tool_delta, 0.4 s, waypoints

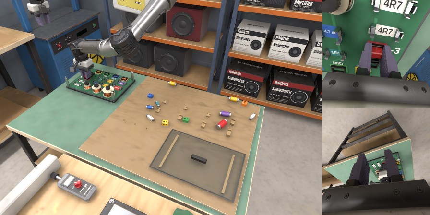R -655 461 1256, 0 100 0, 60 0 80, 32. L -433 704 1095, 0 100 0, -91 0 42, 19. Base. Camera 744, 0 66 75, 100 0 0

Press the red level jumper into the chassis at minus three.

R500500500 L500500496500500500515 B500500500
